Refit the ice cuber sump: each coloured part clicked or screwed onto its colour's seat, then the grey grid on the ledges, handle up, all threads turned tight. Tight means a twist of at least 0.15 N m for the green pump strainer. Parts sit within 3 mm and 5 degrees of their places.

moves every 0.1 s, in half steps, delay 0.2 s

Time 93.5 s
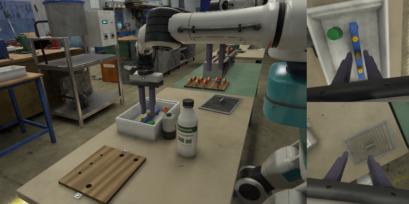C522 R571562485500600500595500531046e638492521 L492594446500600500412500548031e507508375

R530566513500566500500 L468476415500500500500e474468418
R530566513500566500500 L465478410e479474414
R530562513500562500500 L466478407e484482411
R524556512502554499500 L465480405e489488413
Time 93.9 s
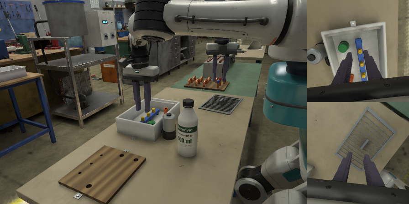C522 R579578489500600500597500475032e647501521 L486585430499600501412499548031e501500356

R517550507500536500500 L463480406e495486419
R509544504500520500500 L464480408
R504526503 L464478408
L463480406
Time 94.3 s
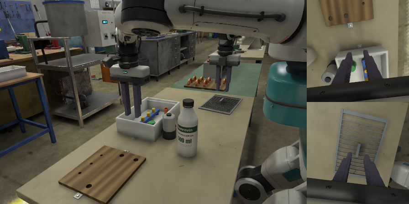C522 R584591491500600500583499444032e650505521 L478580410500600501412499548031e500497337

L463480406
L464480408
R500500500 L467480409
L467480413
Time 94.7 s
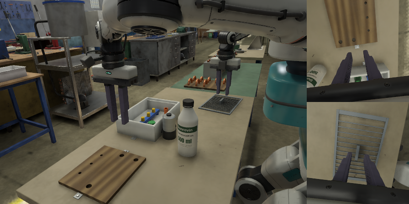C522 R584593491500600500582500442032e650505521 L470576389500600501412500548031e503496320

L474484430
L481490451e513494473
L489496476
L496498493
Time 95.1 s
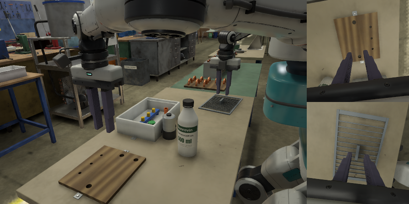C522 R584593491500600500582500442032e650505521 L464572372500600501412500548031e506496309

hold
hold
R499512503
R500526504500502500500
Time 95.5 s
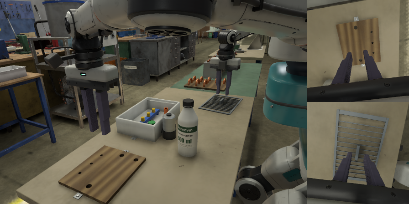C522 R584593491500600500582500442032e650505521 L463571370500600500412500548031e506496309

R500534504
R501536502
R499534498e490500503
R500528500501500502467
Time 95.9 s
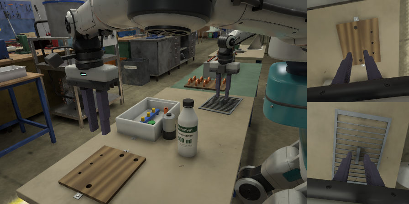C522 R584599492501600500581499442032e648507521 L463571370500600500412500548031e506496309

R498518501
R500510500
hold
hold
